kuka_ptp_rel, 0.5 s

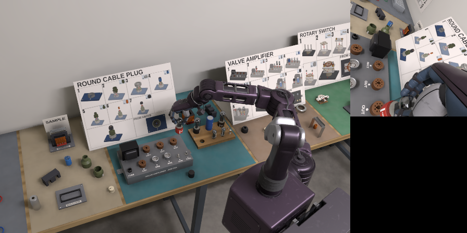R joints 87 46 -84 97 81 -58 13, 561 -114 173, 0 0 -100, 78 63 0, 20, tips 13 22 104, 20 53 105, 6 57 106, -8 35 47, -18 35 43. Torso joints 682. Base. Camera -213 533 1162, 56 -45 -69, -60 -80 4

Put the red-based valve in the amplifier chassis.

PTP_REL {A1 0.32, A2 -19.27, A3 -0.07, A4 -18.89, A5 7.12, A6 0.62, A7 -14.66}
GRIP(5.4)
SET_thumb({thumb_x 1.6, thumb_y 8.0, thumb_z -5.1})
SET_index({index_x -0.9, index_y -3.9, index_z -1.1})
SET_middle({middle_x -0.4, middle_y -3.8, middle_z -2.9})
SET_torso({t1 -1.4})
